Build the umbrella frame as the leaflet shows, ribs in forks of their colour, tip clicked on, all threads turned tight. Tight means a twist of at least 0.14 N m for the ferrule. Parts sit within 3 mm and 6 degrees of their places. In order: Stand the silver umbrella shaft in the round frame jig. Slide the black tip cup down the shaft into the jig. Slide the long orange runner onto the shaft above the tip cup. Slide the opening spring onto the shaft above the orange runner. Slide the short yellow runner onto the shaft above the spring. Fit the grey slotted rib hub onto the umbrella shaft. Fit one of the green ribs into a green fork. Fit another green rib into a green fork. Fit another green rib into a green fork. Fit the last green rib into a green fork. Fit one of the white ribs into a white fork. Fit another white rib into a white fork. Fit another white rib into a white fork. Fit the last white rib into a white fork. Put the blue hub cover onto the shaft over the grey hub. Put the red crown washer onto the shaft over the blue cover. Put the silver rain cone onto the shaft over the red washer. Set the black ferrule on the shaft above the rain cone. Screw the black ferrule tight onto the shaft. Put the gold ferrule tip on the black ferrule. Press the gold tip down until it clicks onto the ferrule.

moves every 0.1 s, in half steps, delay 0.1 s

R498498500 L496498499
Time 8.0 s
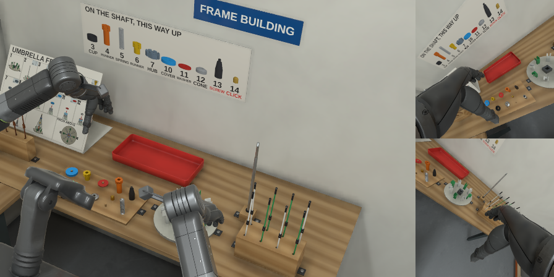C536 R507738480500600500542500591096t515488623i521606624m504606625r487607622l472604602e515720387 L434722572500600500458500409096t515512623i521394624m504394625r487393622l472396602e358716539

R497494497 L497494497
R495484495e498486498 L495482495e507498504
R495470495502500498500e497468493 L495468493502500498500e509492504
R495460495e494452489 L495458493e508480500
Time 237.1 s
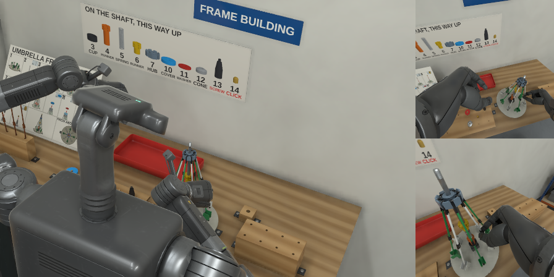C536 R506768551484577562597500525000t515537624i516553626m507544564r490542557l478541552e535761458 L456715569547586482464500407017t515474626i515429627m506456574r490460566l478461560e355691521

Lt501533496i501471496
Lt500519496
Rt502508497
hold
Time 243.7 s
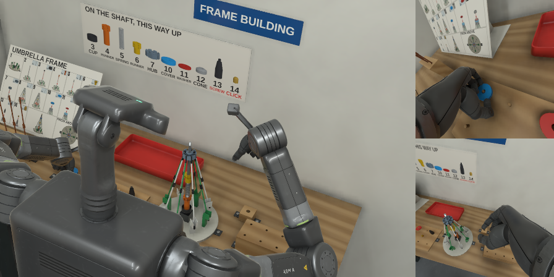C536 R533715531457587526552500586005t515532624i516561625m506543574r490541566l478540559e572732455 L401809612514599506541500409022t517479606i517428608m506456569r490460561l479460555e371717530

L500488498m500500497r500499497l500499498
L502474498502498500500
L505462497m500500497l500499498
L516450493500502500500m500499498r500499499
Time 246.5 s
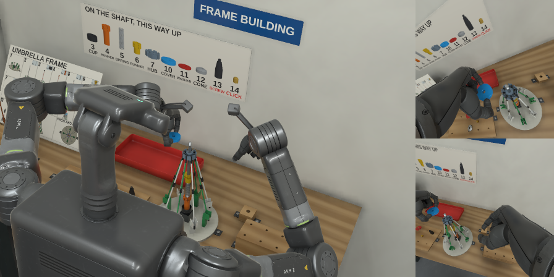C536 R534715531457587526552500586005t515532624i516561625m506543574r490541566l478540559e572732455 L491734570514599495472499404023t517479607i517428608m506455562r490458556l478458550e397689542

L547484473500520498500
L528498482500512500500e518496502
L510506492500506500500e510496500
L500506498
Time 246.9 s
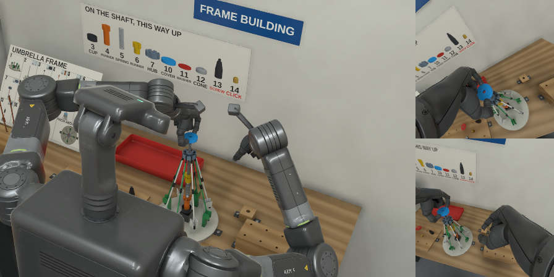C536 R534715531457587526552500586005t515532624i516561625m506543574r490541566l478540559e572732455 L502730564513599493457499409023t517479607i517428608m506455562r490458556l478458550e405687543

L498502500
hold
hold
hold
hold
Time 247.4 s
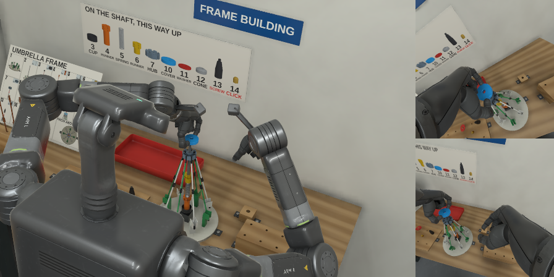C536 R534715531457587526552500586005t515532624i516561625m506543574r490541566l478540559e572732455 L502731564513599493457499410023t517479607i517428608m506455562r490458556l478458550e405687543

L498498498
L497500497
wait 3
L498496498500500498500
L497496497503500497500
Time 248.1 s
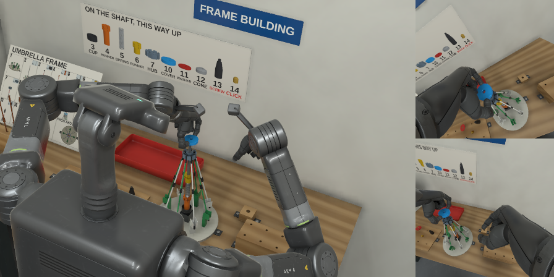C536 R534715531457587526552500586005t515532624i516561625m506543574r490541566l478540559e572732455 L502732564513599493457499410023t517479607i517428608m506455562r490458556l478458550e405687543

L495498497
L495502497502500498500
L497504497502500498500
L498508498
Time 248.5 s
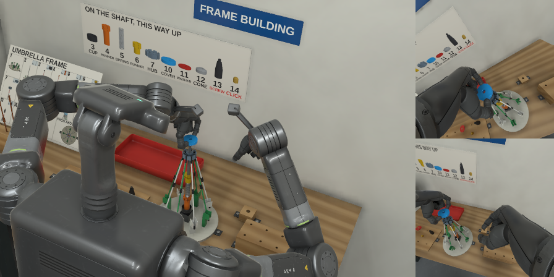C536 R534715531457587526552500586005t515532624i516561625m506543574r490541566l478540559e572732455 L501732564515599494457502410023t517479607i517428608m506455562r490458556l478458550e403688543

L500508500
L498504498
L498500498
hold
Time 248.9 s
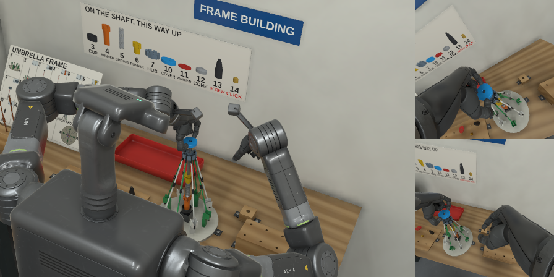C536 R534715531457587526552500586005t515532624i516561625m506543574r490541566l478540559e572732455 L501734564515599495457502410023t517479607i517428608m506455562r490458556l478458550e403689543

hold
hold
L500510498
L500524498
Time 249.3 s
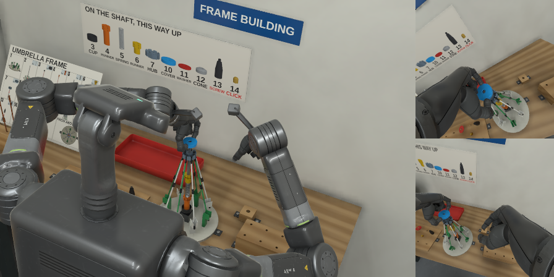C536 R534715531457587526552500586005t515532624i516561625m506543574r490541566l478540559e572732455 L501734564516599495457502410023t517479607i517428608m506455562r490458556l478458550e403689543

L500532500500502498500
L500530500
L498520498
L499510496
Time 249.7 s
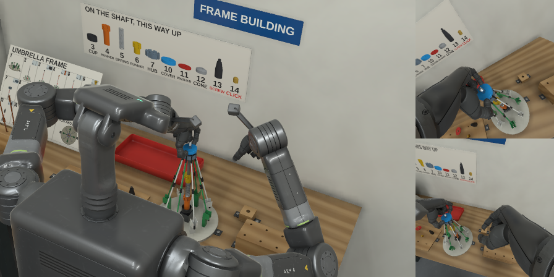C536 R534715531457587526552500586005t515532624i516561625m506543574r490541566l478540559e572732455 L501741564516599495456503410023t517479607i517428608m506455562r490458556l478458550e403693543

hold
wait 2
Lt500497499i501504499
Lt499500500i500501500
Lt500501500i500499500
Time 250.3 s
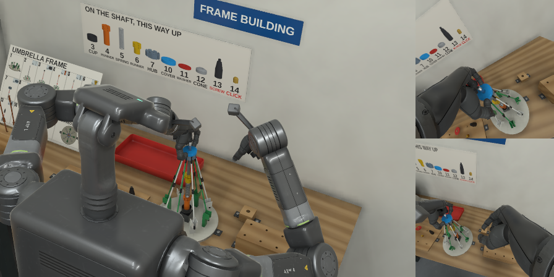C536 R534715531457587526552500586005t515532624i516561625m506543574r490541566l478540559e572732455 L501742564516599495456503410023t517479607i517428608m506455562r490458556l478458550e403694543

Lt500502500i500498500
Lt500503500i500498500
Lt498503500i499497499
Lt499503500i499496499m500500501r500500501l500500501
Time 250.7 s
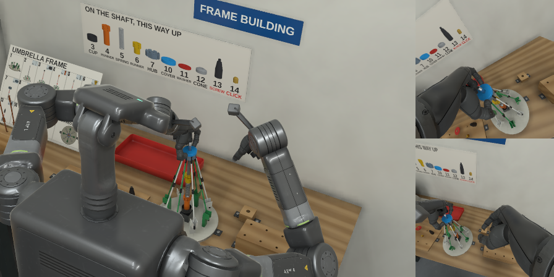C536 R534715531457587526552500586005t515532624i516561625m506543574r490541566l478540559e572732455 L501741564516599495456503410027t516482607i517425608m506455562r490458556l478458550e403693543

Lt500502500m500501505r500500503l500502504
Lm500502507r500501504l501503504
Lm500502508r500502507l501501503
Lm500500506l501502503
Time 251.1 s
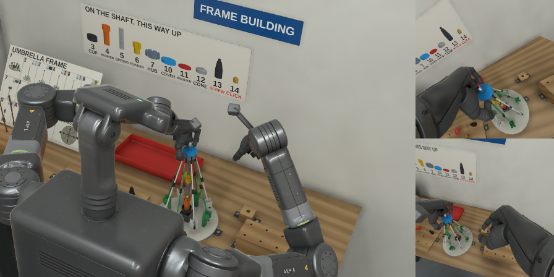C536 R534715531457587526552500586005t515532624i516561625m506543574r490541566l478540559e572732455 L501741564516599495456503410030t516484607i516422607m506456568r490459560l478460554e403693543

Lm500500504r500500503l501502503
L496494501r500500502l501501503
L491490502m500500502r500500502
L484482507m500500501
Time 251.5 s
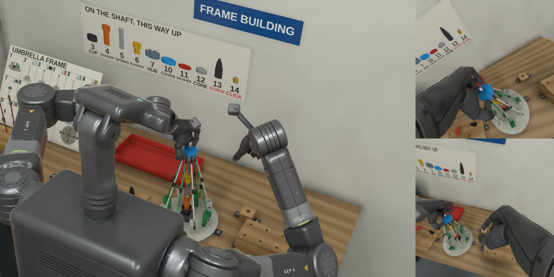C536 R534715531457587526552500586005t515532624i516561625m506543574r490541566l478540559e572732455 L501741564516599495456503410030t516484607i516422607m506457573r490460564l479462558e402693543

L476476509r500500501l500500501
L462482516500502500500t500499500i500501500l500499501
L450498522500506502500t500497500i500503500m500500499r500500499l500499500e455496492
L441524526500510502500t500498499i500502500m499500500r500500501l500500501e445506488
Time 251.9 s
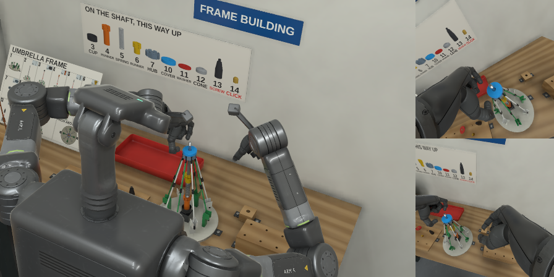C536 R534715531457587526552500586005t515532624i516561625m506543574r490541566l478540559e572732455 L496738566516599495455503411030t516484607i516422607m506457574r490460566l479461559e397692542

L434548531500514500500t500498499i500502500m499500500r500500501
L427562534500516500500t500496499i500504499m500500499r500500499l500500499
L423570535500516502500t500499500i500501500m501500500r500500499l501500500
L423570537500516500500t500497500i500503500m501500499r500500499l501499499
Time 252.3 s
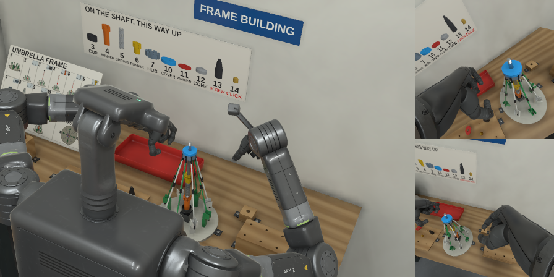C536 R533715531457587526552500586005t515532624i516561625m506543574r490541566l478540559e572732455 L480749574514599493446502416024t516480606i516426607m506457573r490460566l478461559e384696539

L425570535500518500500t501501501i500499501m500500501r500500501l500500501
L427568534500518502500l500500501
L425570535500516502500t500502500
L425570535500516500500e473516484
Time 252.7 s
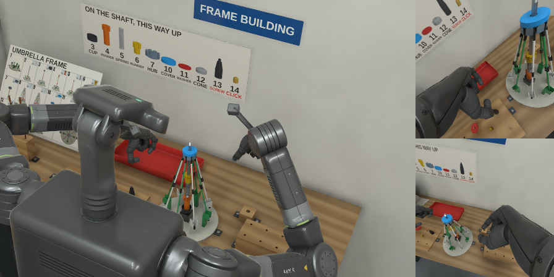C536 R533715531457587526552500586005t515532624i516561625m506543574r490541566l478540559e572732455 L464764582513599491435501424024t517480607i517426608m506457574r490460566l479461560e373702534

L425570535500518500500
L425568535502518502500
L425570535502518502500
L427568534500516500500
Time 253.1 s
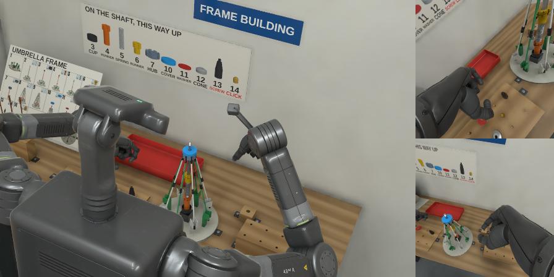C536 R533715531457587526552500586005t515532624i516561625m506543574r490541566l478540559e572732455 L449778589511599489427500431025t516481606i517425608m506457574r490460566l479461560e369707531

L427570534500518500500
L436566529502516502500
L450560522502512502500
L466548513502508500500
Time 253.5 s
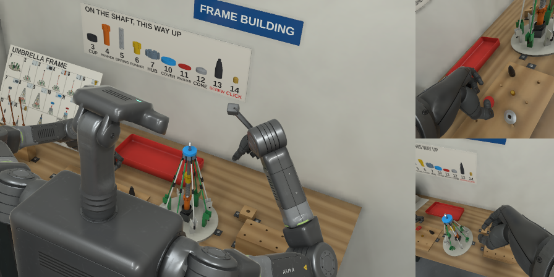C536 R533715531457587526552500586005t515532624i516561625m506543574r490541566l478540559e572732455 L433795597509599487419500441025t516481606i517425608m506457574r490460566l479461560e371716529

L482532506502506500500
L494516501
hold
hold
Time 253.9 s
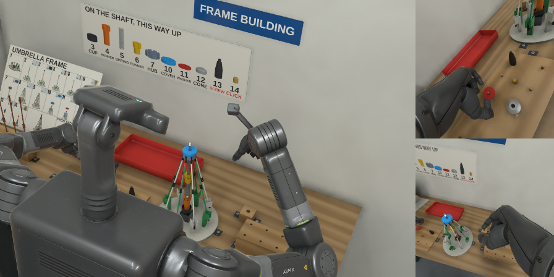C536 R533715531457587526552500586005t515532624i516561625m506543574r490541566l478540559e572732455 L429802599508599487417500444025t516481606i517425608m506457574r490460566l479461560e374722529

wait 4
L502496498
hold
L502496498
hold
hold
L502504498
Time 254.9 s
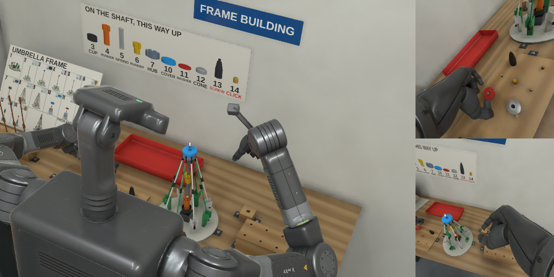C536 R533715531457587526552500586005t515532624i516561625m506543574r490541566l478540559e572732455 L429802599508599488417500444025t516481606i517425608m506457574r490460566l479461560e374722530

L505514497498500500500
L505522495
L503526497
L502518498
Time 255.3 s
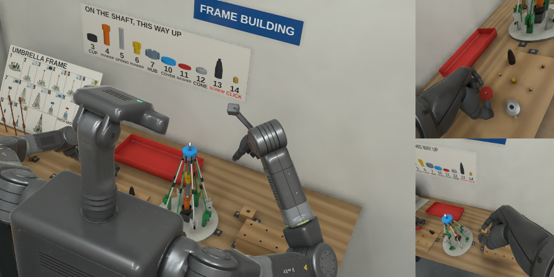C536 R533715531457587526552500586005t515532624i516561625m506543574r490541566l478540559e572732455 L430806598509599486417499444025t516481606i517425608m506457574r490460566l479461560e376724530

L502508498
hold
hold
Lt500498500i500503500
Lt501495500i501505500
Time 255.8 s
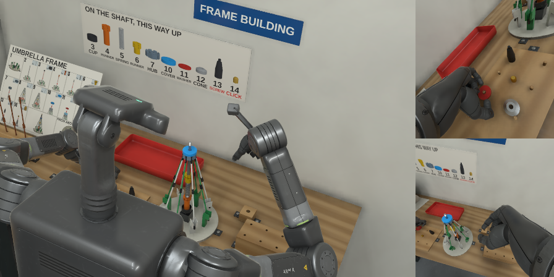C536 R533715531457587526552500586005t515532624i516561625m506543574r490541566l478540559e572732455 L430808599509599487417500444025t516481606i517426608m506457574r490460566l479461560e378726530

hold
Li501505500
Lt500502500i500501500
Lt500500499i500503498m500500499r500500499l500500499
